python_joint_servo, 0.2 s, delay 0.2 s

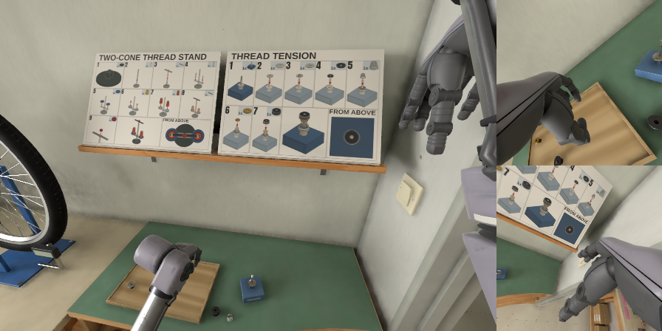R joints 119 -20 32 -3 -114 18, 592 -59 611, 0 0 -100, 100 0 0, 96, tips 15 -12 123, 26 105 124, 5 106 125, -16 106 122, -40 102 103. L joints 28 22 103 13 -95 15, 576 407 88, 0 0 -100, -97 -24 0, 19, tips 15 -22 108, 23 -70 110, 5 -44 75, -11 -40 66, -27 -38 59. Torso joints 561. Base. Head 25 25. Camera 243 40 688, 82 39 -43, 43 -90 0
right.servo_j([2.076, -0.342, 0.557, -0.051, -1.994, 0.318])
right.gripper.move(0.096)
right.move_thumb(0.015, -0.012, 0.123)
right.move_index(0.026, 0.105, 0.124)
right.move_middle(0.005, 0.106, 0.125)
right.move_ring(-0.016, 0.106, 0.122)
right.move_little(-0.040, 0.102, 0.103)
left.servo_j([0.491, 0.377, 1.794, 0.232, -1.649, 0.270])
left.gripper.move(0.019)
left.move_thumb(0.015, -0.022, 0.108)
left.move_index(0.023, -0.070, 0.110)
left.move_middle(0.005, -0.044, 0.075)
left.move_ring(-0.011, -0.040, 0.066)
left.move_little(-0.027, -0.038, 0.059)
torso.move(0.561)
base.move(0.000, 0.000, 0.000)
head.move(0.444, 0.439)

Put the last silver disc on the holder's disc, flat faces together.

right.servo_j([2.076, -0.342, 0.556, -0.051, -1.994, 0.318])
left.servo_j([0.377, 0.554, 1.809, 0.227, -1.617, 0.565])
left.move_middle(0.005, -0.044, 0.074)
